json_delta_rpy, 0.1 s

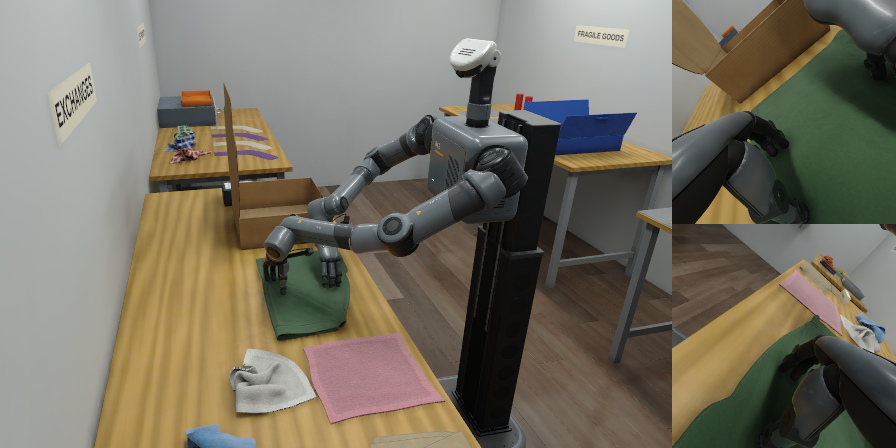R 432 -118 19, 0 1 -100, 1 100 1, 70, tips 17 3 124, 27 89 125, 6 89 124, -16 90 121. L 602 -108 19, 0 0 -100, -8 100 0, 69, tips 17 -3 124, 27 -89 125, 6 -90 124, -17 -91 121. Base. Camera 750 1300 860, -21 -89 -41, -98 22 1

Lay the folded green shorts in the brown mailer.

{"right": {"rotation": {"roll": 0.1, "pitch": -0.2, "yaw": 0.0}}, "left": {"position": {"x": 0.0, "y": 0.1, "z": -0.4}, "rotation": {"roll": -0.1, "pitch": 0.1, "yaw": 0.0}}}
